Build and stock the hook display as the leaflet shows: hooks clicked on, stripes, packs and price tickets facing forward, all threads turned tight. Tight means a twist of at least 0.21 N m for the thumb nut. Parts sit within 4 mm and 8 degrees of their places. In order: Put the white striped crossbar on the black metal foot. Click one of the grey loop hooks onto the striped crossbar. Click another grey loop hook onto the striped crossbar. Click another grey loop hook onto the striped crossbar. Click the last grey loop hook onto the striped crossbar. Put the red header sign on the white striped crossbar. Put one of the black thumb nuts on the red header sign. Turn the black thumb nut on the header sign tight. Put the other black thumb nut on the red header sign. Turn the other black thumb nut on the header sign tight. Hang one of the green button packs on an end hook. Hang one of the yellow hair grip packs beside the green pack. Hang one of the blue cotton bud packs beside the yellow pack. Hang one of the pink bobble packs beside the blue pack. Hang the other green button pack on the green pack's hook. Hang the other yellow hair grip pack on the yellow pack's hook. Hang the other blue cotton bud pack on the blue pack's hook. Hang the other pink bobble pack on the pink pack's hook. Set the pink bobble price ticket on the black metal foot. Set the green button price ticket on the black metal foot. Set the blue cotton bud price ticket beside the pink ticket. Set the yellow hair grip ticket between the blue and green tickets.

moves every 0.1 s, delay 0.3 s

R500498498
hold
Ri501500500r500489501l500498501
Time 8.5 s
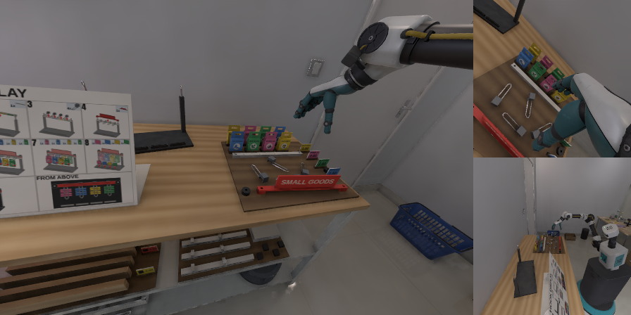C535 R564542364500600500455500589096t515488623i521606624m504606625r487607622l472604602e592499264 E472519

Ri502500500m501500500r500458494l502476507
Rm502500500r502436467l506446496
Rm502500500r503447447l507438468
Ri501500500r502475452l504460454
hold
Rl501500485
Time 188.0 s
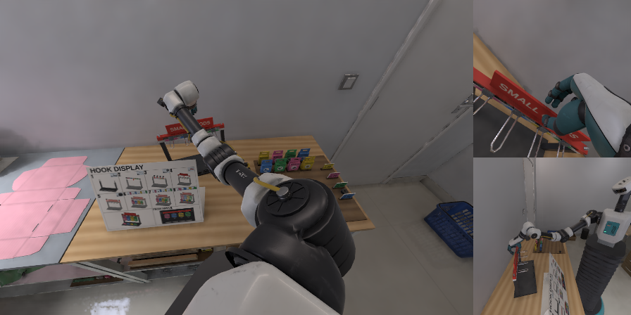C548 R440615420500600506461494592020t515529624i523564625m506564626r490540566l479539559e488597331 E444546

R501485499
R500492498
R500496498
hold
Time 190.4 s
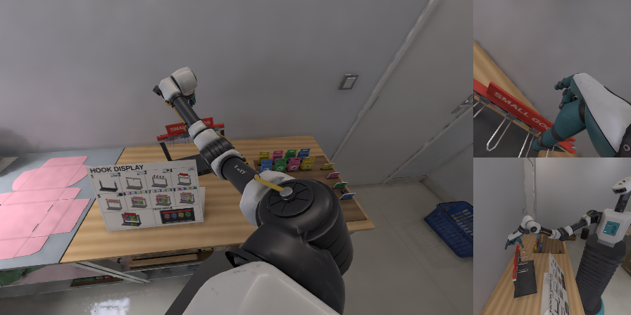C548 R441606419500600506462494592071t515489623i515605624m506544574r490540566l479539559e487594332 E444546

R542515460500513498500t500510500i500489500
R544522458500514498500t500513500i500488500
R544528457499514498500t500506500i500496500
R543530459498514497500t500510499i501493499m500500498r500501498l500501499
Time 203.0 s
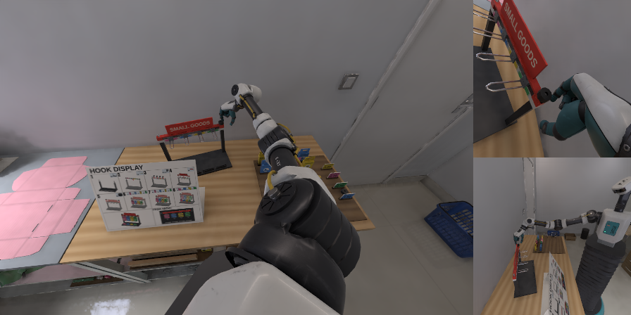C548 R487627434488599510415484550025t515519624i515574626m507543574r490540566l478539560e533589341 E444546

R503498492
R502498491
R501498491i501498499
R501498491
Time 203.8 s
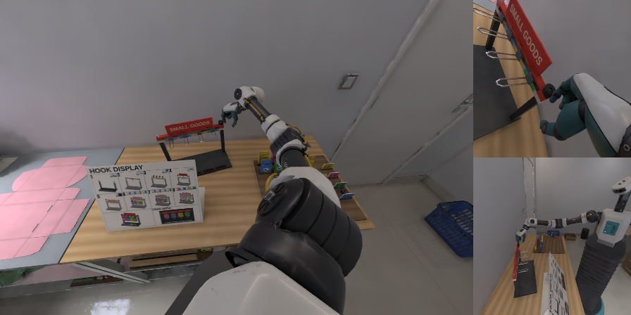C548 R489627430488599510415484550023t515519624i516570625m507543574r490540566l478539560e542589339 E444546

R497499493
R496499493i500505501
R495499494i500505501
R493498496
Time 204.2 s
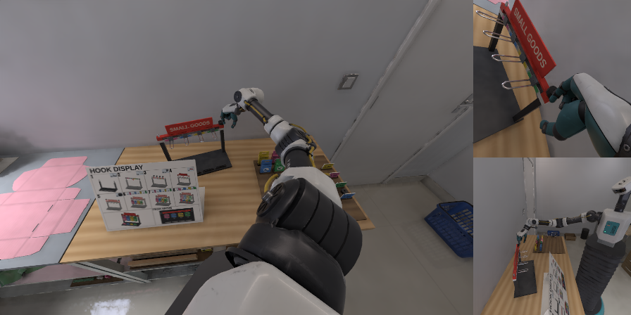C548 R488627428488599510415484550023t515519624i516571625m507543574r490540566l478539560e546588338 E444546

R493498497i499505500
R493498497i499506500
R493499497i499508500
R492499498
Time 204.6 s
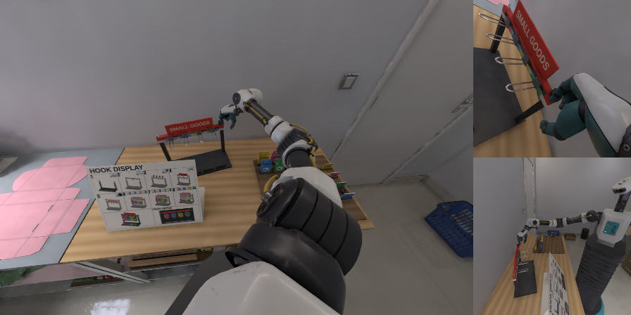C548 R486627426488599510415484550023t515519624i516571625m507543574r490540566l478539560e546589338 E444546

R492498500i499510501
R492498502
R493498503i499509501
R494498503
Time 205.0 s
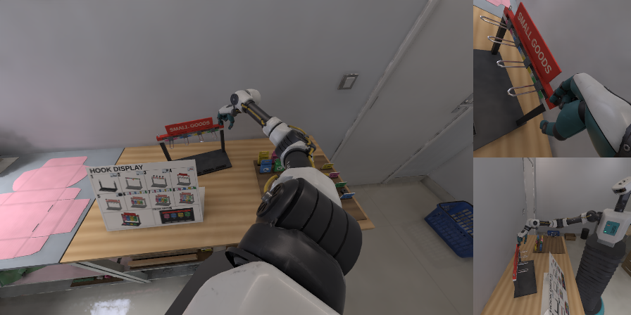C548 R484627426487599510415484550024t515519624i516572625m507543574r490540566l478539560e544590338 E444546

R496498503
R497498504i499503500
R498498505
R497498504i499498500
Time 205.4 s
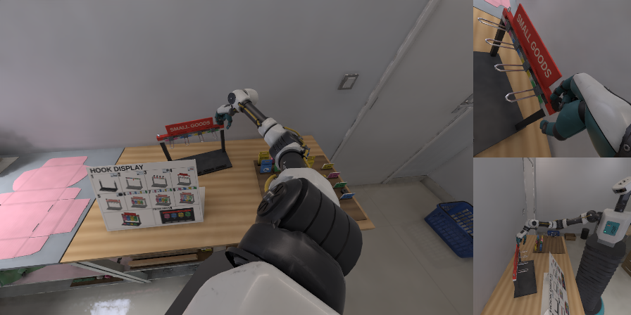C548 R481627427487599510415484550027t515519624i515579626m507543574r490540566l478539560e540592339 E444546

R497498503i499496499
R499498503i500495499
R501498504i500495499
R502498504i500496500
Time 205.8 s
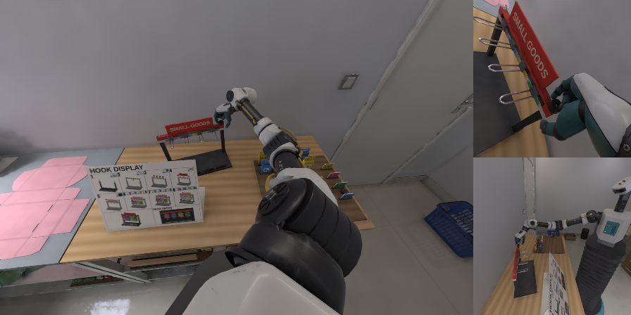C548 R480627429487599510415484550027t515519624i514579626m507543574r490540566l478539560e535592339 E444546

R502498504i500496500
R502498504i500496500
R504498503i500496500
R505498503
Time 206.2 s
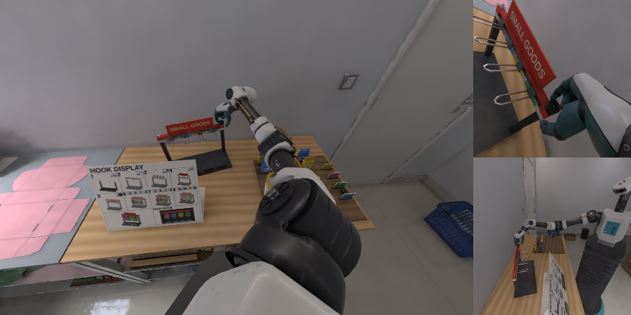C548 R480627432487599510415484550026t515519624i515576625m507543574r490540566l478539560e531591341 E444546

R506498502
R506498501
R506498501i500496499
R506498500i500495499
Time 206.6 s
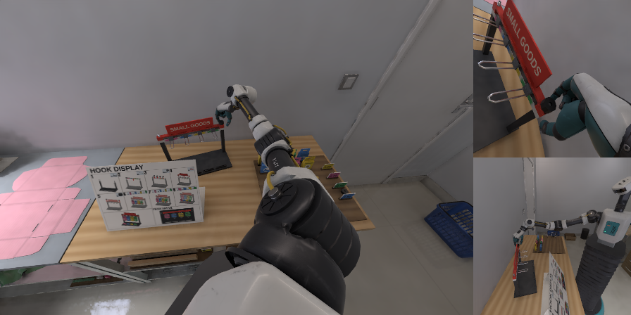C548 R482627434487599510415484550025t515519624i515576626m507543574r490540566l478539560e529590341 E444546

R506498498
R506497496
R506497496
R507497496
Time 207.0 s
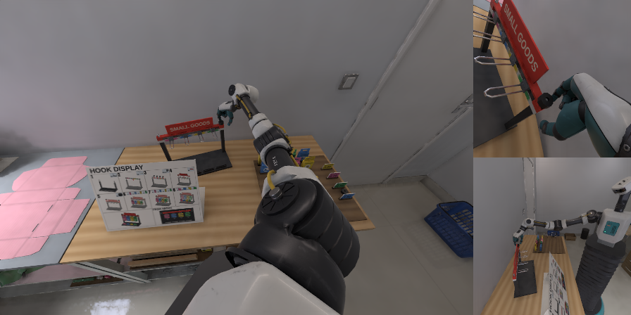C548 R484628435488599510415484550025t515519624i514574625m507543574r490540566l478539560e529589342 E444546

R506497495i501496500
R506498494
R506498493
R505498493
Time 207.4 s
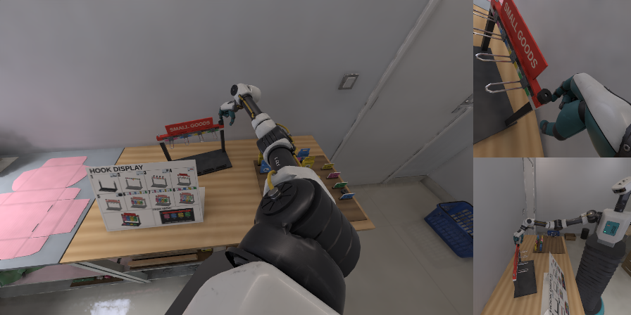C548 R486627434488599510415484550025t515519624i514574625m507543574r490540566l478539560e532589341 E444546

R504498492
R503498492i501497500
R502497491
R501498491
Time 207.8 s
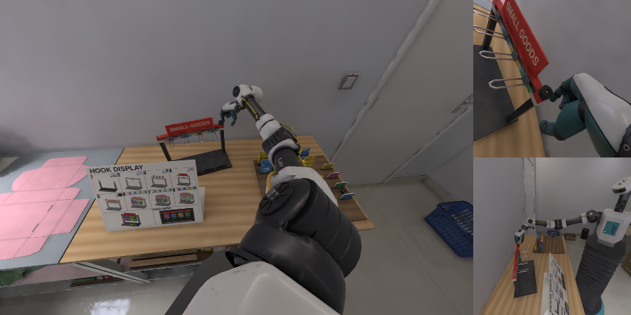C548 R488627433488599510415484550024t515519624i514574625m507543574r490540566l478539560e536589340 E444546

R501498491i501499500
R500498491
R498498491i501501500
R497498492i501502500
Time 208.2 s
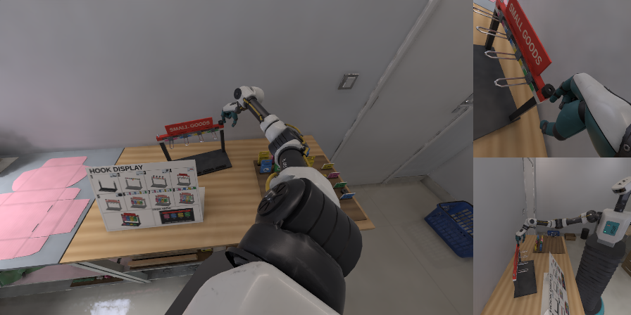C548 R489627431488599510415484550023t515519624i515571625m507543574r490540566l478539560e541589339 E444546

R496498493i501503500
R497499494i500504500
R497499493
R496499494i500505501
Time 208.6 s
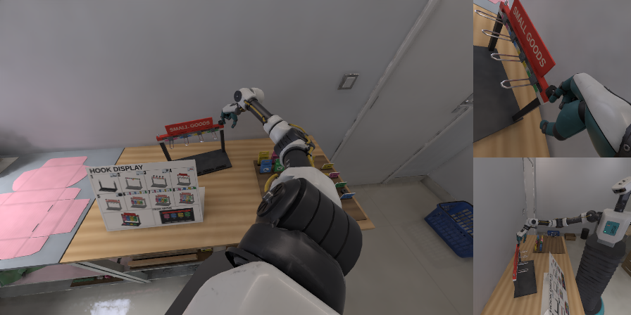C548 R488627428488599510415484550023t515519624i516570625m507543574r490540566l478539560e545589339 E444546

R494498495i500505501
R493498496i499506501
R493499497
R493499497i499507500
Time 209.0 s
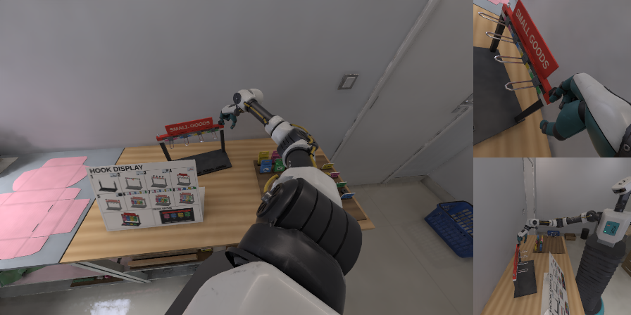C548 R487627427488599510415484550023t515519624i516571625m507543574r490540566l478539560e546589338 E444546

R492499498
R493499500i499509501
R493498502i499509501
R493498503i498509501
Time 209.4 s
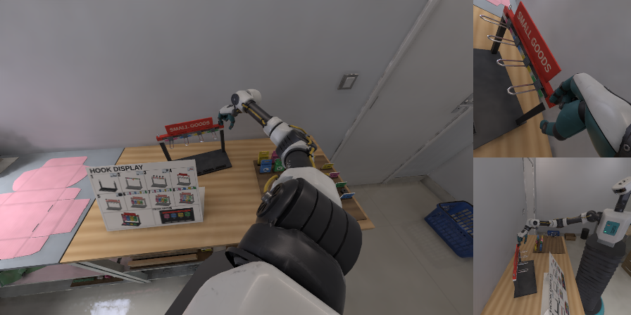C548 R484627426488599510415484550023t515519624i516571625m507543574r490540566l478539560e545590338 E444546

R494498503i498508500
R495499503
R497498505
R497498505i499503500
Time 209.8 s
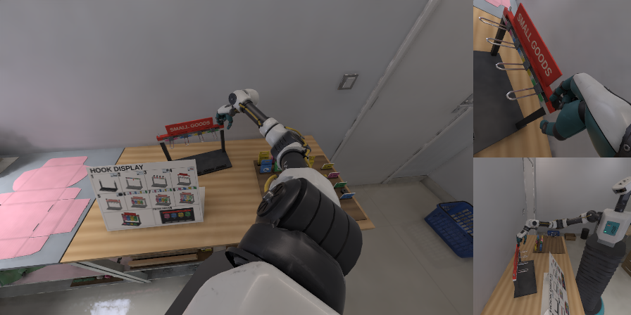C548 R482627427487599510415484549026t515519624i515576626m507543574r490540566l478539560e541592339 E444546

R498498504i499501500
R497498503i499499500
R498498504i499497500
R500498504i500496500
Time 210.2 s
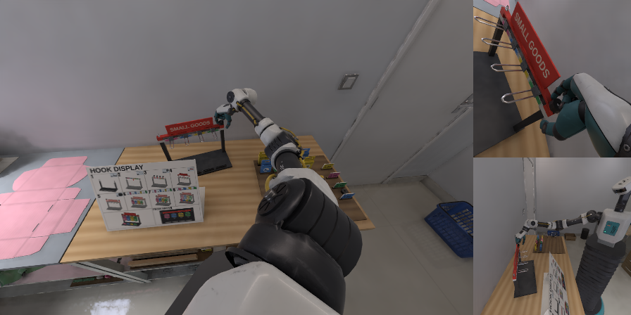C548 R481627429487599510415484550028t515519624i515580626m507543574r490540566l478539560e536592339 E444546

R501498504i501496500
R501498503i501496500
R501497503i501495499
R503497503
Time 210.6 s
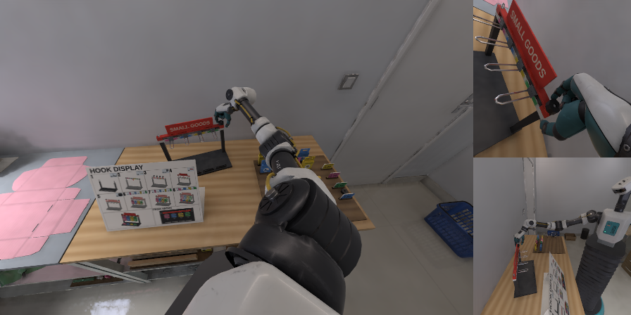C548 R480628431487599510415484550027t515519624i514578626m507543574r490540566l478539560e532592340 E444546

R505498502
R506498502i500497500
R506498502i500496500
R506498501
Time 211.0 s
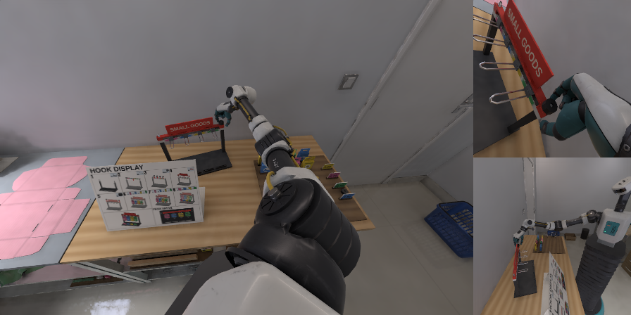C548 R481628433488599510415484550026t515519624i515576625m507543574r490540566l478539560e529590341 E444546

R506498499
R507498498
R507497497i500495499
R506497497
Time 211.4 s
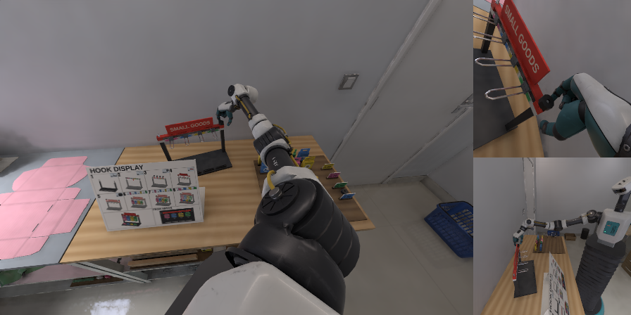C548 R483628435488599510415484550025t515519624i515575625m507543574r490540566l478539560e528589342 E444546

R506497497
R506498496
R506498494i501496500
R506498493
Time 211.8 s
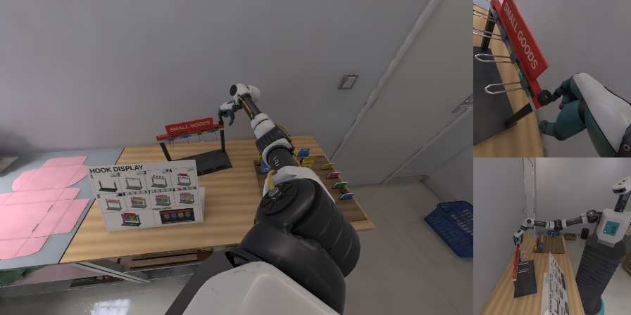C548 R486628435488599510415484550025t515519624i514574625m507543574r490540566l478539560e530589341 E444546

R505497492
R504497492
R503498493i501500500
R502498492
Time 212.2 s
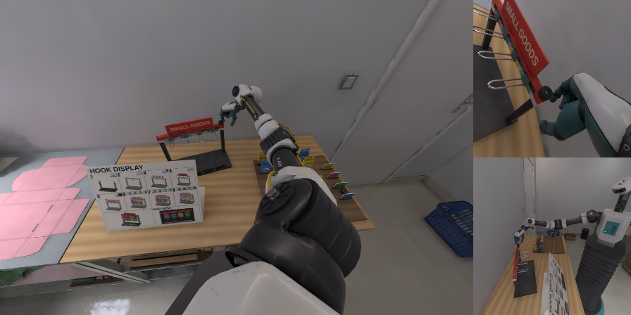C548 R488628434488599510415484550024t515519624i515572625m507543574r490540566l478539560e535589341 E444546

R501498491i501500500
R501498491
R500498491i501501500
R498498491
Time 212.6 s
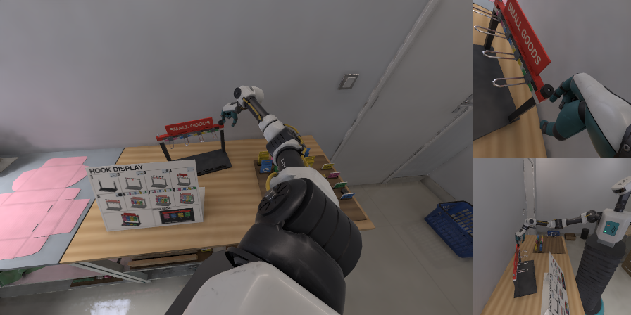C548 R489628431488599510415484550024t515519624i515572625m507543574r490540566l478539560e540589339 E444546

R497498492i501502501
R496499492i500503501
R495499492i500504501
R495499492
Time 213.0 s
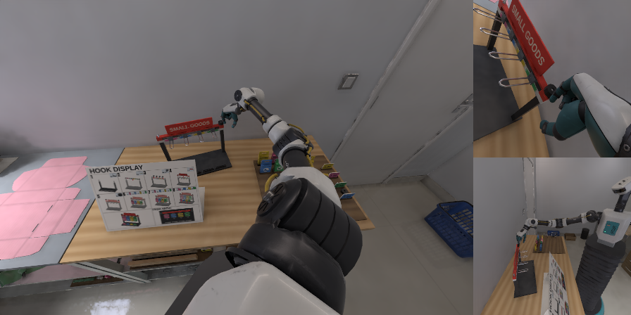C548 R489627429488599510415484550023t515519624i516571625m507543574r490540566l478539560e544589339 E444546

R495499494i500505500
R494498496i500506500
R493498496
R492498497i500507501
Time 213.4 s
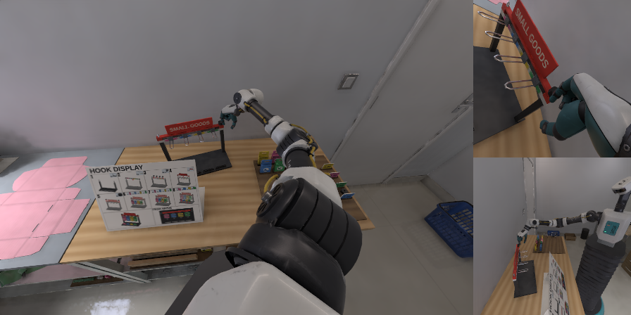C548 R487628427488599510415484550023t515519624i515572625m507543574r490540566l478539560e546588338 E444546

R492499497
R492499498i499508501
R493499500i499509501
R493498502
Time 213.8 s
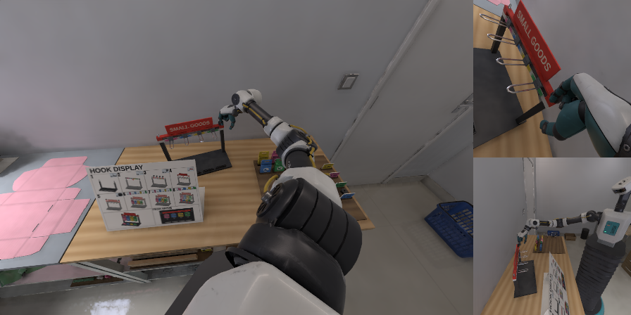C548 R485628426488599510415484550023t515519624i516571625m507543574r490540566l478539560e545590338 E444546

R494498503
R494498503i498507500
R494498503
R496498504
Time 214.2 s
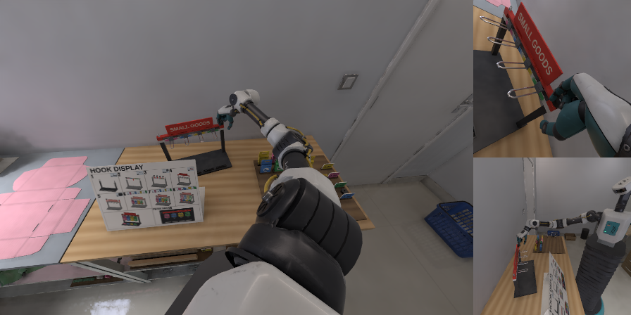C548 R483628426488599509415485550025t515519624i516575626m507543574r490540566l478539560e542591338 E444546

R497498505i498503499
R497497505i498501499
R497497504i499499499
R498498504i499498500
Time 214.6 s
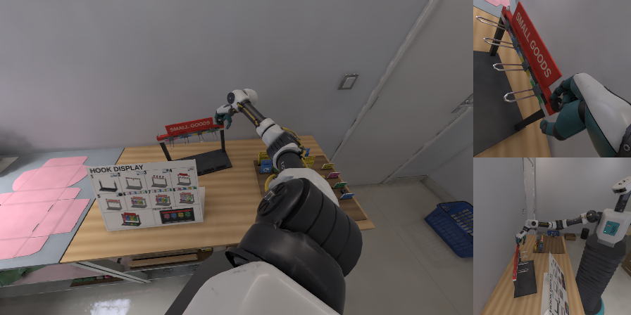C548 R481628428487599509415484550027t515519624i515579626m507543574r490540566l478539560e538592339 E444546

R500498504i500497500
R501498503i500496500
R501498503i501496500
R501498503i501496500
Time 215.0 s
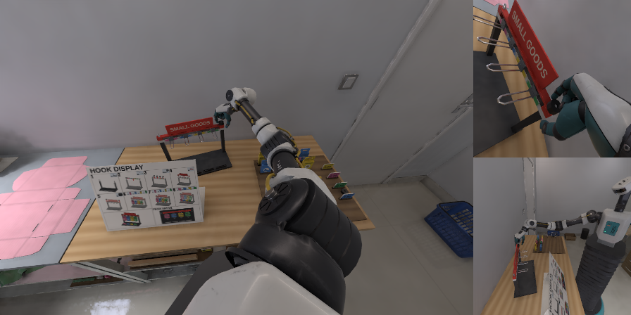C548 R480628431488599510415484550027t515519624i514578625m507543574r490540566l478539560e533592340 E444546

R503498503i501496500
R504498503
R505498502i500496500
R506498501i500496500
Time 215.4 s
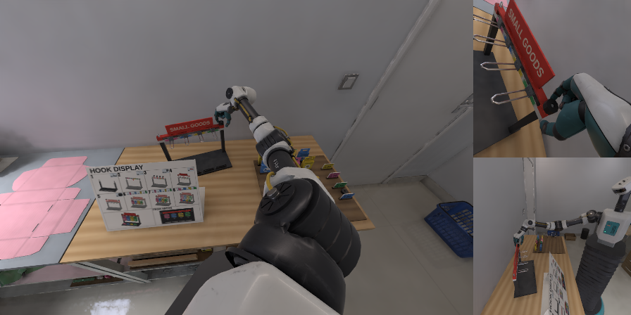C548 R481628433488599510415484550026t515519624i515576625m507543574r490540566l478539560e530591341 E444546

R506497501
R506497500
R506498498i500496499
R506498497
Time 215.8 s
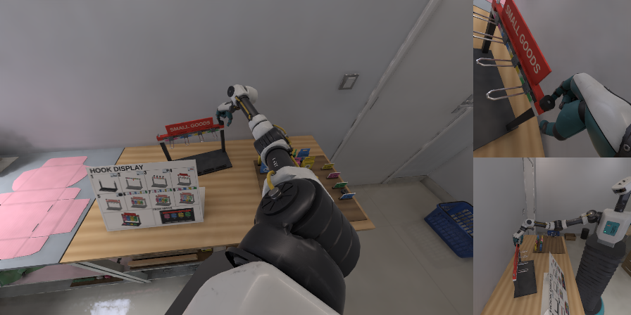C548 R483628435488599510415484550025t515519624i515575626m507543574r490540566l478539560e528589342 E444546

R506497497i501496499
R507497497
R507497496i501495500
R507498494
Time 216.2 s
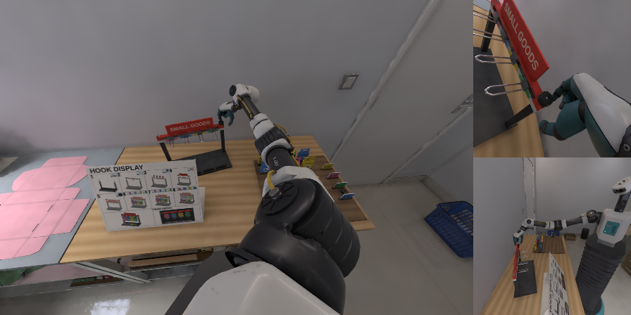C548 R485628435488599510415484550025t515519624i514575625m507543574r490540566l478539560e530589342 E444546

R506498493
R505498492
R505498492
R504498492i501496499
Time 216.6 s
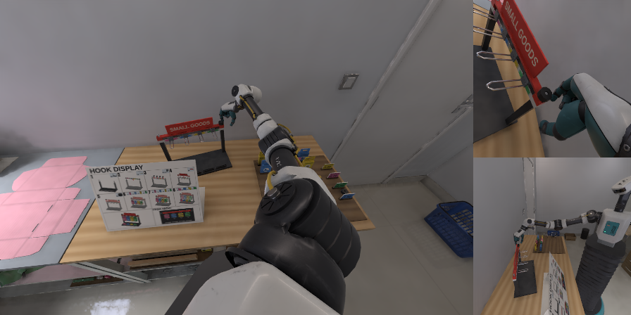C548 R487628434488599510415484550025t515519624i515574626m507543574r490540566l478539560e533589341 E444546

R502498492
R501498491
R500498490i501500500
R500498491i500502500
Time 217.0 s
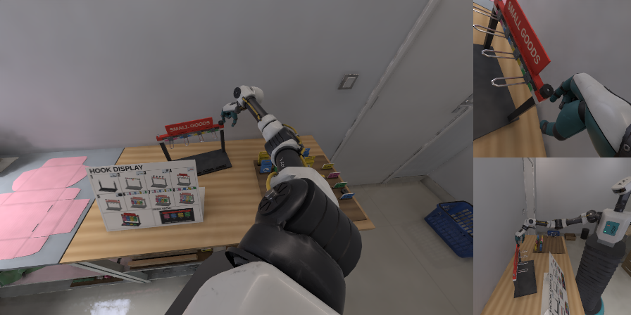C548 R489628432488599510415484550023t515519624i515571625m507543574r490540566l478539560e538589340 E444546

R499498492i500503501
R498498493i500504501
R497498493i500504501
R496498493i500504501
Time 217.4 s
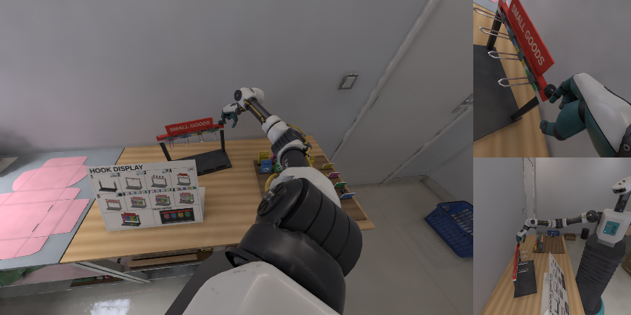C548 R489628430488599510415484550023t515519624i515570625m507543574r490540566l478539560e543589339 E444546

R495499492i500505501
R496499493
Ri500506500
hold
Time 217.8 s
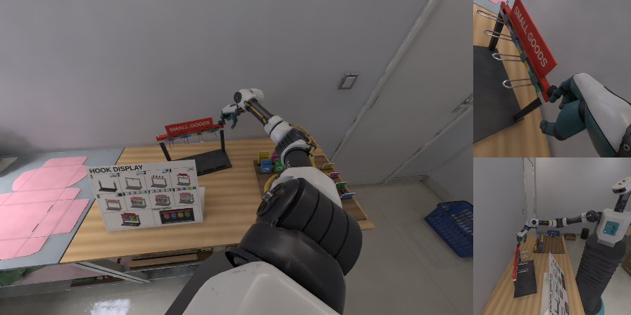C548 R488628427488599510415484550023t515519624i515571625m507543574r490540566l478539560e546589338 E444546

R498498499i500506500
R498498499
hold
Ri500507500
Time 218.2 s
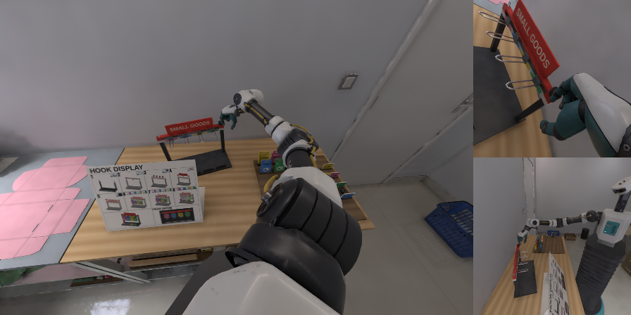C548 R488628427488599510415484550024t515519624i515572625m507543574r490540566l478539560e546588338 E444546

R497498499
R495498498i499508501
R493498497i499508501
R492498497i499509501
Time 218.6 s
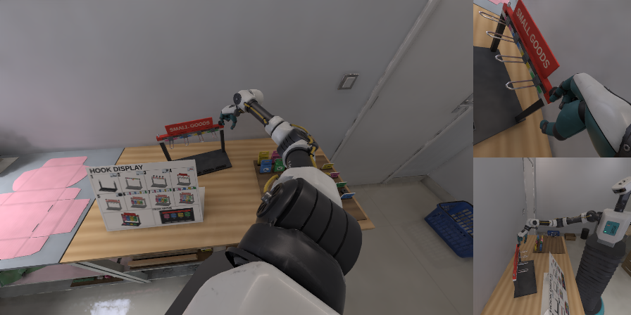C548 R487628427488599510415484550024t515519624i516572625m507543574r490540566l478539560e546589338 E444546

R492498498
R492498499i499510501
R492498501
R493498502
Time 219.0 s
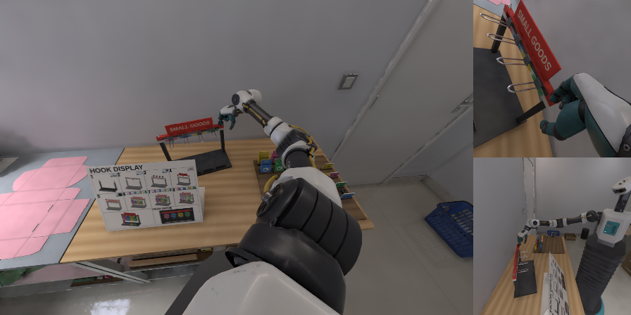C548 R485628426488599510415485550023t515519624i516572625m507543574r490540566l478539560e545590338 E444546

R494498503i498509500
R494498503
R495498503
R496497504i498503499
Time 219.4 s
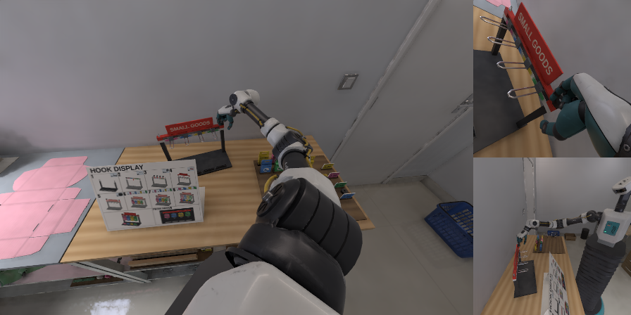C548 R483628426488599509415484549026t515519624i516577626m507543574r490540566l478539560e542591338 E444546

R497497504i498500499
R497497504i498499500
R497498504i499497500
R498499503i500495500
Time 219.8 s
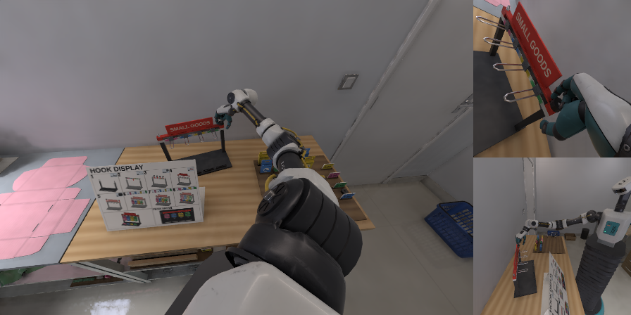C548 R481628428487599510415484550028t515519624i514581625m507543574r490540566l478539560e538592339 E444546

R500498504i501495500
R501498504i501496500
R501498504i501496500
R502498504i501496500
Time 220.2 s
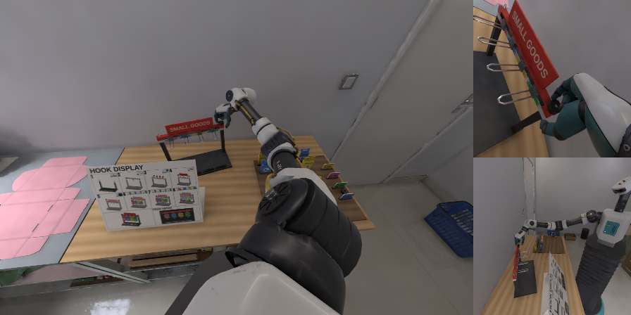C548 R480628430487599510415484550027t515519624i514578625m507543574r490540566l478539560e533592340 E444546

R503498503i501496500
R504498502
R505498502i500496499
R505497501i500496499
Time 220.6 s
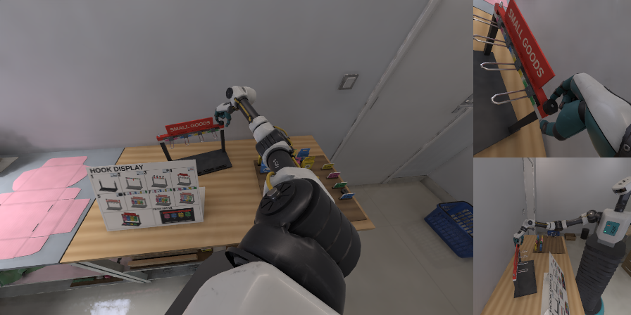C548 R481628433488599510415484550026t515519624i515576626m507543574r490540566l478539560e529591341 E444546

R505497500
R505497500
R507498499i500496500
R507498498
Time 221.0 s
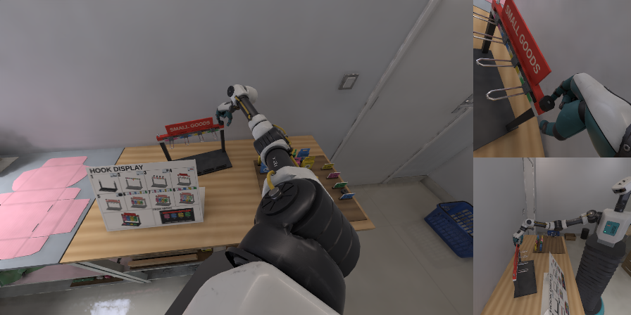C548 R482628434488599510415484550025t515519624i515575625m507543574r490540566l478539560e528590341 E444546

R507497497i500495500
R507497496
R507497495i501495499
R506498494
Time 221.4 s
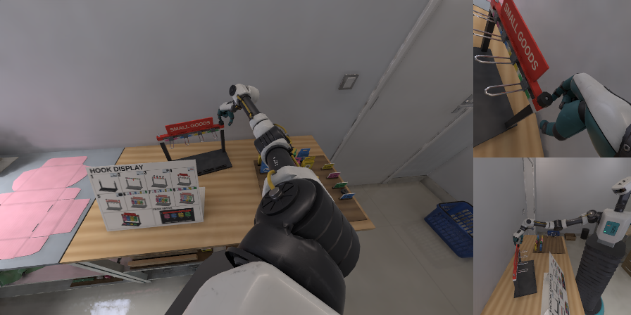C548 R485628435488599510415484550025t515519624i514575626m507543574r490540566l478539560e529589342 E444546

R505498494
R504498493
R505498493i501497500
R504498492i501498500
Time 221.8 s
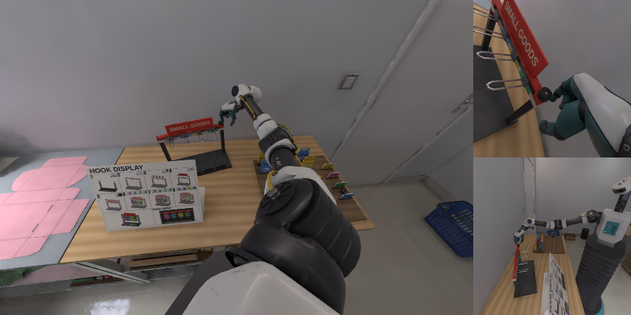C548 R487628434488599510415484550024t515519624i515573625m507543574r490540566l478539560e533589341 E444546

R503498491
R501498491
R500498491i501499500
R500498491
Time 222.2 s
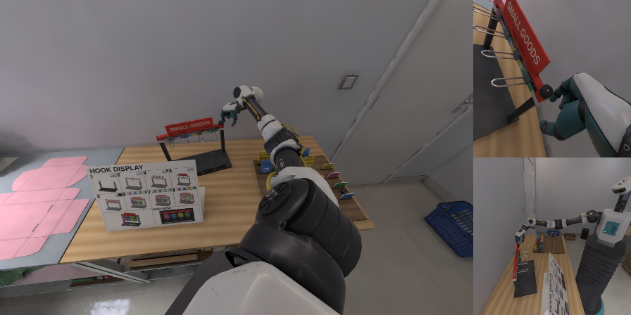C548 R489628432488599510415484550024t515519624i515573625m507543574r490540566l478539560e538589340 E444546

R499498491i501501500
R497498491
R496498492i501502501
R496498492i500504501
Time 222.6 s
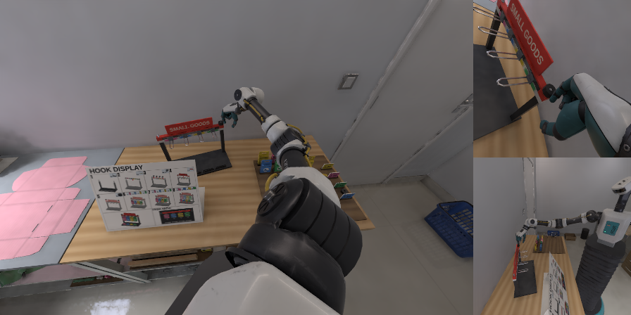C548 R489628430488599510415484550023t515519624i515571625m507543574r490540566l478539560e543589339 E444546

R495499492
R495499493i500505500
R494499495
R493498496i500506500
